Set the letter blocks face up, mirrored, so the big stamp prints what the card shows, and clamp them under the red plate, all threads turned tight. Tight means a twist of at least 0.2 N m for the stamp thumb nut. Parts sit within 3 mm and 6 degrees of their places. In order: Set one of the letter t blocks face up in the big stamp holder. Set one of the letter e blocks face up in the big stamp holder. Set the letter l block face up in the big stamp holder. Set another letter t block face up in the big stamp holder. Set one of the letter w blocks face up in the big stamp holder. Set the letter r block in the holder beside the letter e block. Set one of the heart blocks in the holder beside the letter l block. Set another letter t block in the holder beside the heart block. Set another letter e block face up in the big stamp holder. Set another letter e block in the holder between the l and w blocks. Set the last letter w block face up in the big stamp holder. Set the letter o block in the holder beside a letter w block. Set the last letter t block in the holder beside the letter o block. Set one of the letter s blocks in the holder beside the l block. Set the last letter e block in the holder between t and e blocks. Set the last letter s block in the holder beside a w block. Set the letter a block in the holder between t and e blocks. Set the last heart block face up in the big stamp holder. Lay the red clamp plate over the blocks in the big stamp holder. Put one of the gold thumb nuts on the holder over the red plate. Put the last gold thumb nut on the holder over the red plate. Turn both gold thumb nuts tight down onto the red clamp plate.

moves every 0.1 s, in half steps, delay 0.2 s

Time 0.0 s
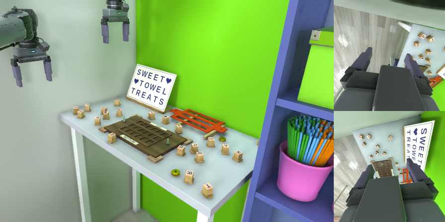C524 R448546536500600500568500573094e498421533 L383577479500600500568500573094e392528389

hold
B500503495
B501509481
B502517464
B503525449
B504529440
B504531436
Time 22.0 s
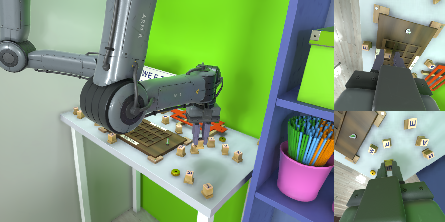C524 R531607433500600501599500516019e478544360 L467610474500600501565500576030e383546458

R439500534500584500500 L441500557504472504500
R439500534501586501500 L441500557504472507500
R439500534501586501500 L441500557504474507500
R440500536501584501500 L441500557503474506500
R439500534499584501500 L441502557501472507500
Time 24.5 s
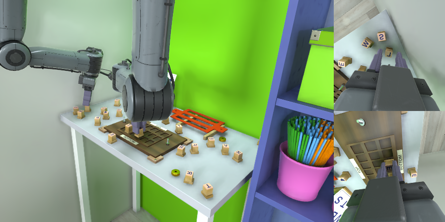C524 R480614462500600500432500427019e492548377 L414614525479598497486500599040e378545460

R500510500 L501524499
R501508499 L501520499
R500506500 L500514500
R500504500
R500502500
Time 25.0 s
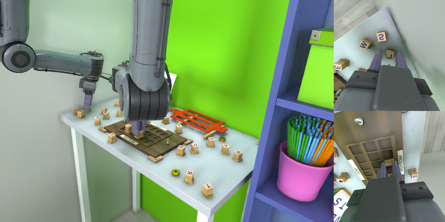C524 R479616462500600501432500427019e490548377 L414619525479598497486500599040e383546457

hold
hold
R500500500500500500511 L500500500500502500460
hold
hold
hold
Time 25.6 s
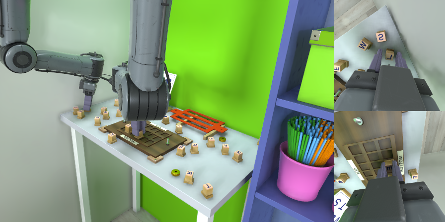C524 R479616462500600500432500427019e490548377 L414619525479598497487500599040e384547457

hold
hold
hold
hold
R500492500 L499488501
R500474500 L499468501
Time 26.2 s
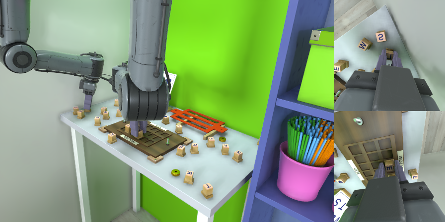C524 R479616462500600500432500427030e490548377 L414619525479598497487500599019e384547457

R504466496500498500500 L503450500500502497500
R512470486499492499500 L509438495500510497500
R524482467499484499510 L522448483499526496500
R539494448497476497500 L538474470499546496500
R552500430497468497500 L554494458499564493500
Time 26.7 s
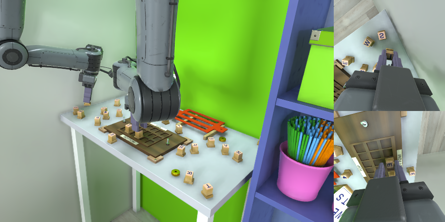C524 R481610460501600500434501425030e497548377 L415609524480598499491499600019e374544462

R558500425497464497500 L561500454498574491500
R555500424496464496500 L563500453496578493500
R555502427497464494500 L564500455496580493500
R558502427497464494500 L567500455497582494500
R557500423498464491500 L566500450497580497500
